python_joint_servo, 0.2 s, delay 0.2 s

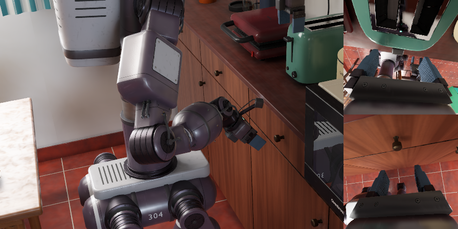R joints -17 43 -33 130 -16 -56 56, 335 -258 768, 67 0 -74, 0 -100 0, 60. L joints 90 26 -69 93 -94 93 -96, 545 -77 1061, 0 0 -100, 0 -100 0, 94. Torso joints 242. Camera -241 -1704 1670, 19 87 -45, 96 -26 -10
right.servo_j([-0.301, 0.752, -0.581, 2.275, -0.271, -0.979, 0.974])
right.gripper.move(0.060)
left.servo_j([1.574, 0.459, -1.206, 1.630, -1.642, 1.625, -1.667])
left.gripper.move(0.094)
torso.move(0.242)

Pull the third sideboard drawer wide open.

right.servo_j([-0.200, 0.742, -0.587, 2.200, -0.210, -0.986, 0.966])
right.gripper.move(0.047)
left.servo_j([1.572, 0.458, -1.207, 1.629, -1.643, 1.623, -1.668])
